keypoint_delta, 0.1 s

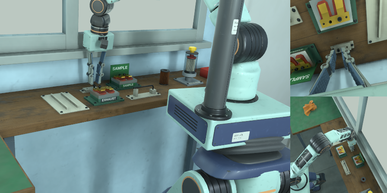R -159 404 1256, -7 99 11, -81 0 -59, 19. Camera 454, 3 35 94, 100 -8 0

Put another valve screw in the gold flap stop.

R501512500
